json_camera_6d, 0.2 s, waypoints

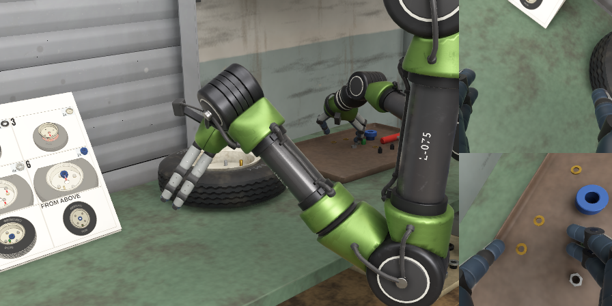R 316 -57 1776, 18 54 82, 93 17 -31, 70, tips 0 -44 146, 12 43 147, -12 42 147. L -67 39 1107, -42 69 59, 36 -47 81, 126, tips 0 75 146, 12 -74 146, -12 -74 146. Base. Camera 505, -4 -96 -29
{"right": {"position": [0.316, -0.057, 1.776], "rotation": [0.309, -0.823, 0.476, 0.934, 0.170, -0.313], "gripper": 0.070, "thumb": [0.000, -0.044, 0.146], "index": [0.012, 0.043, 0.147], "middle": [-0.012, 0.042, 0.147]}, "left": {"position": [-0.067, 0.039, 1.107], "rotation": [-0.834, -0.550, 0.050, 0.358, -0.469, 0.807], "gripper": 0.126, "thumb": [0.000, 0.075, 0.146], "index": [0.012, -0.074, 0.146], "middle": [-0.012, -0.074, 0.146]}, "base": [0.000, 0.000, 0.000]}

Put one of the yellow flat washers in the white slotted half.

{"right": {"position": [0.316, -0.049, 1.755], "rotation": [0.313, -0.821, 0.478, 0.933, 0.172, -0.315], "gripper": 0.071, "thumb": [0.000, -0.044, 0.146], "index": [0.012, 0.043, 0.147], "middle": [-0.012, 0.044, 0.147]}, "left": {"position": [-0.067, 0.039, 1.108], "rotation": [-0.833, -0.551, 0.051, 0.359, -0.469, 0.807], "gripper": 0.126, "thumb": [0.000, 0.074, 0.146], "index": [0.012, -0.074, 0.146], "middle": [-0.012, -0.073, 0.147]}, "base": [0.000, 0.000, 0.000]}
